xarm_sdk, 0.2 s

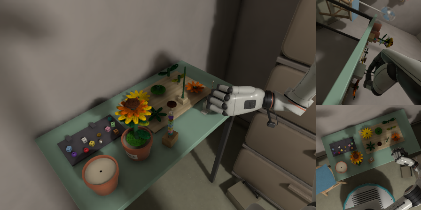R 528 -402 817, 97 -4 -24, 7 99 12, 0, tips 25 57 153, 27 75 156, 9 62 100, -14 58 88, -31 56 80. Base. Camera 156 181 1368, 57 -48 -67, -65 -76 -2
arm.set_servo_cartesian([527.6, -402.1, 816.8, 153.6, 74.7, 150.6])
arm.set_gripper_position(0)
arm.move_thumb(24.6, 57.3, 153.5)
arm.move_index(26.5, 75.2, 155.8)
arm.move_middle(9.4, 61.6, 99.8)
arm.move_ring(-14.3, 57.9, 88.4)
arm.move_little(-30.8, 56.0, 79.9)
base.move(0.0, 0.0, 0.0)

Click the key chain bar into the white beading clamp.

arm.set_servo_cartesian([530.2, -401.8, 812.0, 153.6, 74.7, 150.5])
arm.move_thumb(26.3, 59.2, 153.6)
arm.move_index(26.8, 72.8, 155.0)
arm.move_middle(9.3, 61.9, 100.3)
arm.move_ring(-14.4, 57.9, 88.8)
arm.move_little(-29.7, 56.1, 79.3)
base.move(0.0, 0.1, 0.0)
